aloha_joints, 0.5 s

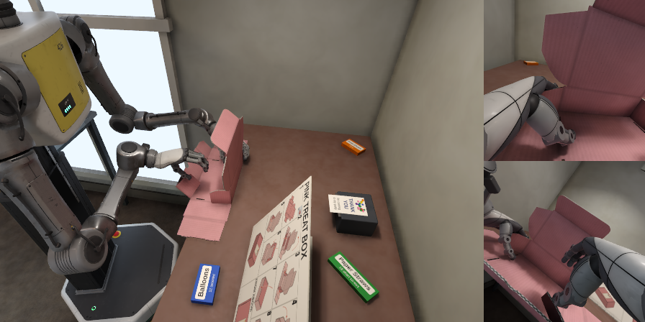R joints 13 21 -78 111 -56 -85 86, 441 -9 875, 59 -1 -81, 81 -1 59, 67, tips 12 11 134, 25 94 135, 7 93 135, -11 94 131. L joints 3 13 -10 101 56 -46 9, 581 123 806, 8 -78 -63, -98 5 -18, 69, tips 13 -15 134, 24 -101 135, 7 -99 135, -12 -95 131. Torso joints 797. Base. Camera 553 -761 1551, 5 76 -65, 100 -8 -1
[0.049, 0.220, -0.168, 1.757, 0.975, -0.811, 0.160, 0.67, 0.013, -0.015, 0.134, 0.024, -0.101, 0.135, 0.007, -0.099, 0.135, -0.012, -0.095, 0.131, 0.230, 0.370, -1.370, 1.945, -0.984, -1.488, 1.503, 0.64, 0.012, 0.011, 0.134, 0.025, 0.094, 0.135, 0.007, 0.093, 0.135, -0.011, 0.094, 0.131, 0.797, 0.000, 0.000, 0.000]

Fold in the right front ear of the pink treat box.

[0.043, 0.218, -0.174, 1.730, 1.002, -0.774, 0.098, 0.77, 0.011, -0.004, 0.134, 0.025, -0.100, 0.135, 0.007, -0.098, 0.135, -0.012, -0.095, 0.131, 0.216, 0.372, -1.391, 2.059, -1.001, -1.561, 1.418, 0.68, 0.012, 0.008, 0.133, 0.025, 0.094, 0.135, 0.007, 0.093, 0.135, -0.011, 0.094, 0.131, 0.796, 0.000, 0.000, 0.000]
